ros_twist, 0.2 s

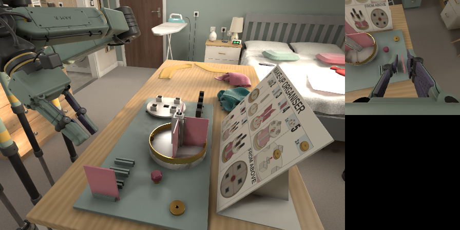R 618 -306 218, 67 -12 -73, -18 -98 0, 22. Base. Camera 860 -587 458, -17 84 -52, 98 21 1

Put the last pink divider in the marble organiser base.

twist: {linear: {x: -0.017, y: -0.027, z: -0.172}, angular: {x: 0.00, y: -0.01, z: 0.57}}
gripper: {position: 0.022}
cmd_vel: {linear: {x: 0.000, y: 0.000}, angular: {z: 0.00}}
